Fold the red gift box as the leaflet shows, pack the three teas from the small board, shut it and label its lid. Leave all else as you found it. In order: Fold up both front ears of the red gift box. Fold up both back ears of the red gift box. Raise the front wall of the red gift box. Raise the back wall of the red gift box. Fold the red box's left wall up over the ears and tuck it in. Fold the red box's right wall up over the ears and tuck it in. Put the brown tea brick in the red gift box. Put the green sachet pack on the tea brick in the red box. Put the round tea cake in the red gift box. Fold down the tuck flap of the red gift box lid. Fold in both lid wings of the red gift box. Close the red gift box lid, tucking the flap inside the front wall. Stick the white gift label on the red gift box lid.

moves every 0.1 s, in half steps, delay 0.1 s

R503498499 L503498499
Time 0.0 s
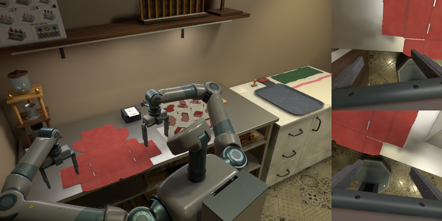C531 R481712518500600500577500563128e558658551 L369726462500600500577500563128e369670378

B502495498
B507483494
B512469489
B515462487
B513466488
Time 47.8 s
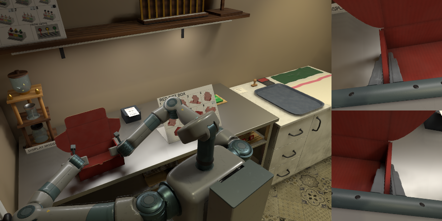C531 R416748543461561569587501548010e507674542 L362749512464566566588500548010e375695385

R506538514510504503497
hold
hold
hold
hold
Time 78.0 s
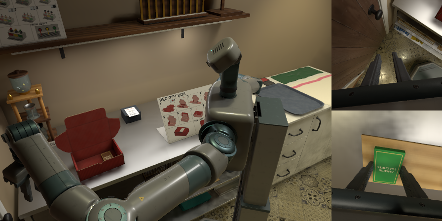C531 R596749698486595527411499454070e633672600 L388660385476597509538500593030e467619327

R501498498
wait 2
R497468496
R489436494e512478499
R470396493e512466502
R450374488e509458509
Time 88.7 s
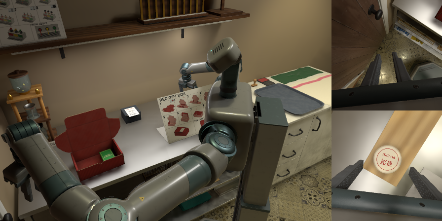C531 R540731670515597519577500436124e605646622 L388660385476597509537500593030e468619327

hold
hold
hold
hold
R500498496
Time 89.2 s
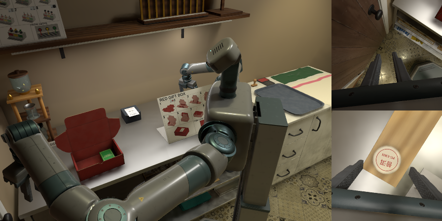C531 R541731670516597519577500436124e605646622 L388660385476597509538500593030e468619327

hold
hold
hold
R503502499
R507526504
R512554511
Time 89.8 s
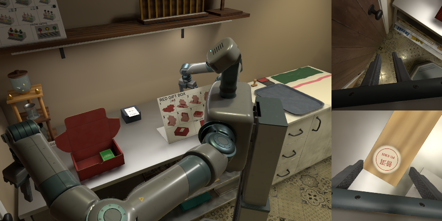C531 R540731670516597519577500436124e605646622 L388660385476597509538500593030e468619327

R515574515e474482511
R516580517e468478513
R516570513e468476513
R513556509501500503497e471482512
R507534504
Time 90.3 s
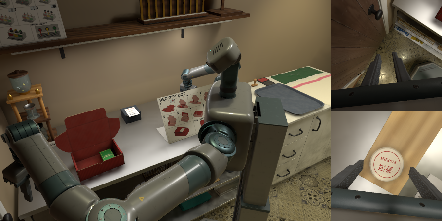C531 R543745673516597518577500436124e600643624 L388660385476597509538500593030e468619327

R504516502500500500497
hold
R501498498500500500497
R503498499
R503498499500500500497
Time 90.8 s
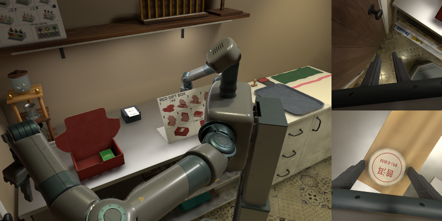C531 R543749673516597518577500436115e598642625 L388660385476597509537500593030e468619327

hold
R501498498500500500497
hold
R501498498500500500497
hold
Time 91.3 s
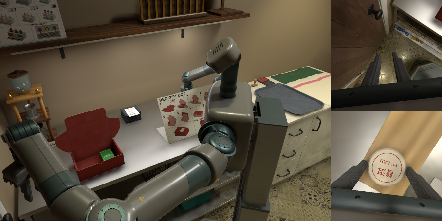C531 R543749673516597518577500436106e598642625 L388660385476597509537500593030e468619327

R503498499500500500497
hold
R503496499502500501497
hold
R501496498500500500497
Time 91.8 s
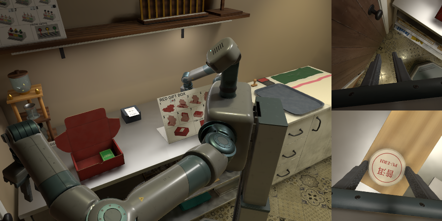C531 R543749674516597518577500436100e598642625 L388660385476597509538500593030e468619327

hold
R499498497500500500497
hold
hold
hold
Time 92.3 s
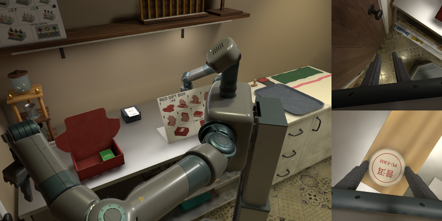C531 R543749673516597519577500436097e598642625 L388660385476597509538500593030e468619327

R497468496
R491436495
R472396490500498500500
R451374481500496500500
R415362472500494500500
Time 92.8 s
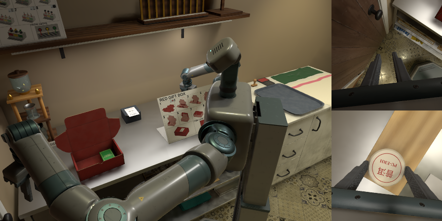C531 R540736672515597519577500437097e601641624 L388660385476597509537500593030e468619327

R383362460500490500500
R359380447500486500500
R345404435500482500500
R338428422500474500500
R331446412500470500500e370474520
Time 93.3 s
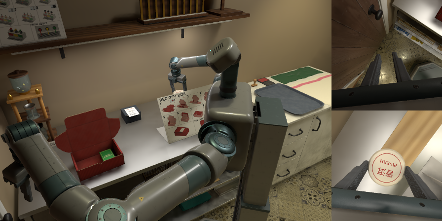C531 R513714662513597520583500444097e587638627 L388660385476597509537500593030e468619327

R330460402500464500500e361470516 Le499498502
R330470393500464500500
R334476382500464500500
R338480373500466500500
R342486361500466500500
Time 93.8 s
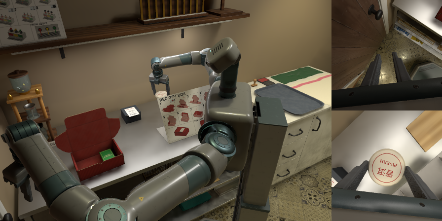C531 R480709641509597523594500466097e559633629 L388660385476597509537500593030e468619327

R348490355499466502500e347476474
R359492355499466502500
R374492353499466502500
R404494351499464502500
R435496342499460502500
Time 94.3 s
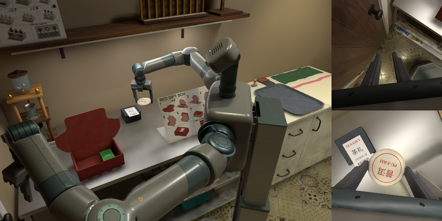C531 R453707613503597524599500488097e531629623 L388660385476597509537500593030e468619327

R477498328499458502500e429492472
R510500311499456502500e434488470 Le495502504
R523502300500458500500e425486463
R523506296500462500500
R510516295498466499500
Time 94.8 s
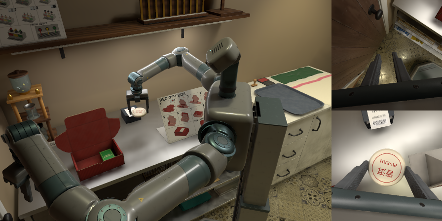C531 R452708577496597525599500517097e517627616 L388660385476597509537500593030e468619327

R494528299498470499500
R464536319498476499500e360518400
R431536342498484499500e365516391
R393530372497490501500
R362526392497494501500
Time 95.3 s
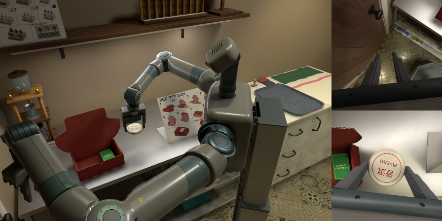C531 R443714542493597523595499532097e492630597 L388660384476597509537500593030e468619327

R337518406499494502500
R323516415
R321516420499496502500
R323516424
R338520429
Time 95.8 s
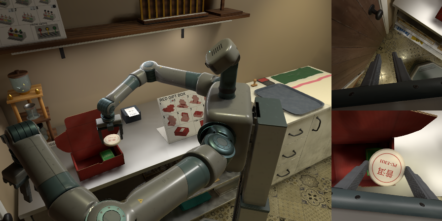C531 R410718524493597523594499534097e472635570 L388660384476597509537500593030e468620327

R356526434
R381538443
R403550452
R435566469
R464578486
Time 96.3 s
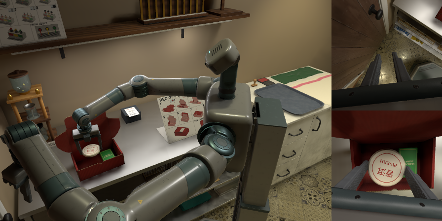C531 R387727512493597522594499534097e462644542 L388660384476597510537500593030e468619327

R486588497
R497590505
R500584504
R503572504
R502556501
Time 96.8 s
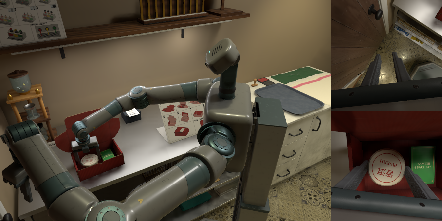C531 R384744511492597522594500534097e462655536 L388660385476597510538500593030e468619327

R504542502501500503510
R504526502
R505512503500500500500
hold
hold
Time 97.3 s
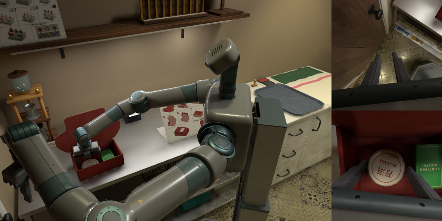C531 R384750511492597523594500534107e463659534 L388660384476597510537500593030e468619327

R504498502
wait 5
R505498503
hold
hold
hold
R504472502
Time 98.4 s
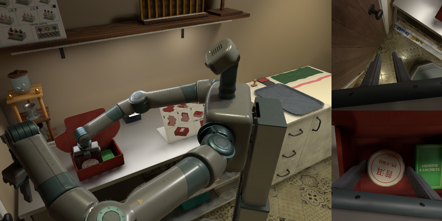C531 R384750511492597523594500535107e463659534 L388660384476597510538500593030e468619327

R504444502
R504404502
R508378502500498500460 L504496505500500500470
R524362501502490501460 L506496510501502498500
R543356500502478501460 L508498520504504497500
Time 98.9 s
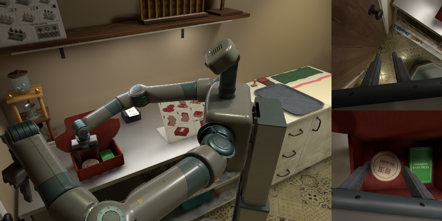C531 R385733511491597523593500536067e462648540 L388660385476597510538500593000e468619327

R566354494504466502460 L512498533508506493500
R581350488505456503460 L514498548510508489500
R591346473505450503473 L518498561514510487500
R595344457505448503500 L519500567515512485500
R596342442505448503500 L519500567516514486500
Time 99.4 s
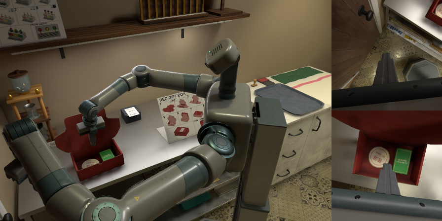C531 R399704508482596522580501560000e467627557 L390660394483597518542491590000e465620330

R596344433507448504500 L519500567516514486500e472498528
R594348427507448504500 L519500564515512485500
R592356426505450503500 L518500561514512487500
R581378436504456502500 L514498550513508489500
R564406450504466502500 L511498540509506491500
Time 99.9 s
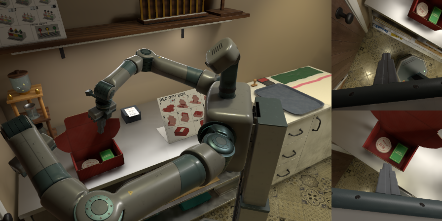C531 R417675494471594518555501584000e472607560 L393661405495596528548478585000e460619334

R541442469 L508498524
R522470484
hold
hold
hold
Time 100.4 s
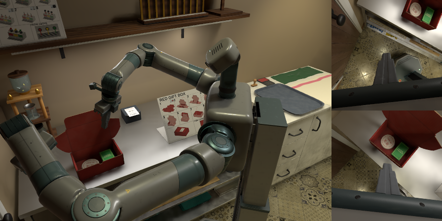C531 R421668490470594516547500588000e473603559 L393661408497595530549475584000e459620336

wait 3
L504496502
hold
hold
B500503497
L505498503500502500500 B502510487
B504521472
L501500498 B506532458
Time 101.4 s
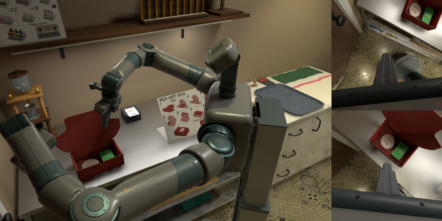C531 R422668492470594517550500587000e475603558 L392660411498595530551475582000e453620336

B507541446
B509548436
B511553428
B512556424
B513556424
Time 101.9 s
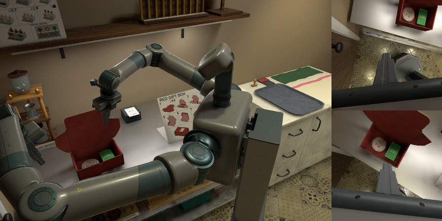C531 R420668502475594523567500574000e488603555 L374661429505595530568475569000e415620345

B512554427
B511549432
B509543441
B507535452
B504525466
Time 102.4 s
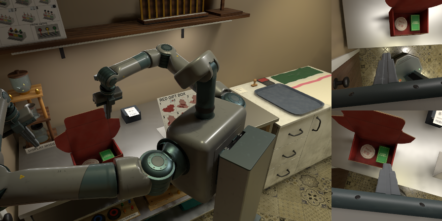C531 R422668514481594529583500555000e501603550 L359661455512595528583475550000e380620362

B502514480
hold
hold
hold
hold
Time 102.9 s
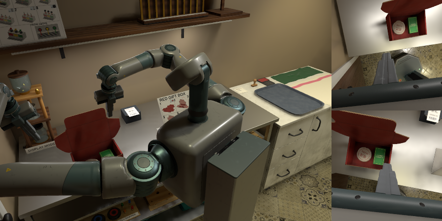C531 R423668517482594529586500551000e503603549 L358660461513595527585475546000e376620365

hold
R501498498
L503500499
Re500506500 L506502501e499506506
R506496501e499508497 L508508502e499514506
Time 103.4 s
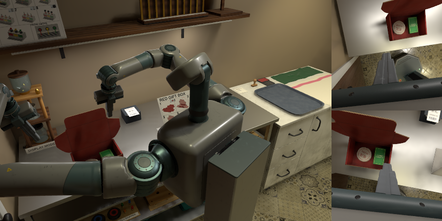C531 R423668516483594530586500551000e502603549 L357661460514595527585475546000e376620365

Re500512496 L506516501e499522506
Re498516495 L504524500e499528506
Re499518493 L503530499e499534506
Re501522494 L503534499e499538506
Re502524492 L503540499e499544506
